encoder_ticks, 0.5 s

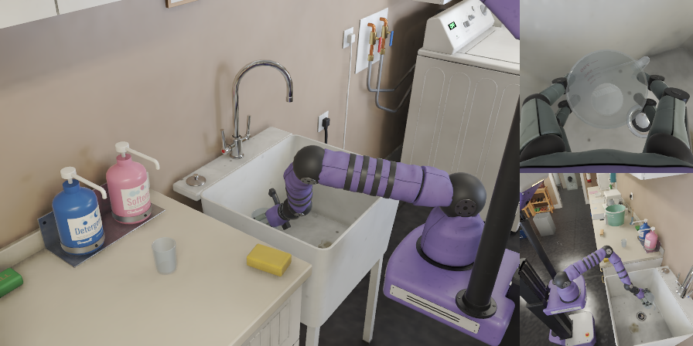R joints -30 78 -38 100 -8 -30 147, 694 -51 692, 69 -21 -70, -29 -96 0, 88, tips 19 -52 147, 18 52 147, -18 52 147, -18 -51 147. Torso joints 531. Camera -198 1158 1793, 52 -68 -51, -80 -60 0
1712,2936,1617,3186,1956,1706,3724,88,19,-52,147,18,52,147,-18,52,147,-18,-51,147,531

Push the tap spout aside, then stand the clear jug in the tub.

1712,2999,1621,3144,1994,1696,3725,73,18,-34,146,18,25,146,-18,24,145,-18,-24,145,531
